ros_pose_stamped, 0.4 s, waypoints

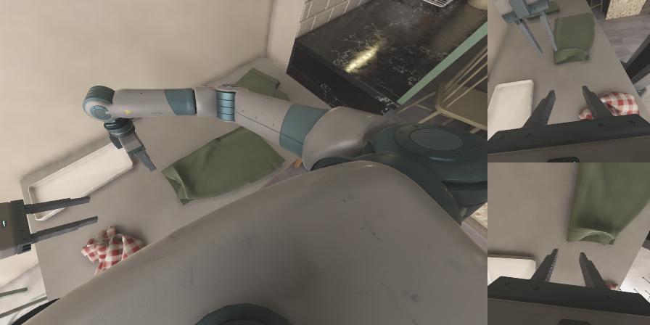R 519 183 110, -17 10 -98, -97 -20 14, 55. L 414 382 146, 12 -66 -74, -98 -18 1, 69. Base. Head -28 65. Camera 114 -16 687, 37 -20 -91, -46 -89 1
right_pose: {position: {x: 0.5189, y: 0.1834, z: 0.1101}, orientation: {x: 0.768, y: -0.633, z: -0.095, w: 0.015}}
right_gripper: {position: 0.0547}
left_pose: {position: {x: 0.4136, y: 0.3824, z: 0.1458}, orientation: {x: 0.719, y: -0.595, z: 0.275, w: 0.232}}
left_gripper: {position: 0.0689}
base: {forward: 0.0000, left: 0.0000, turn_left: 0.000}
head: {pan: -0.480, tilt: 1.131}

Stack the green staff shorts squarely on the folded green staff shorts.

right_pose: {position: {x: 0.5165, y: 0.1783, z: 0.1126}, orientation: {x: 0.769, y: -0.631, z: -0.099, w: 0.010}}
left_pose: {position: {x: 0.4111, y: 0.3772, z: 0.1495}, orientation: {x: 0.719, y: -0.596, z: 0.274, w: 0.229}}
base: {forward: -0.0012, left: -0.0015, turn_left: 0.000}
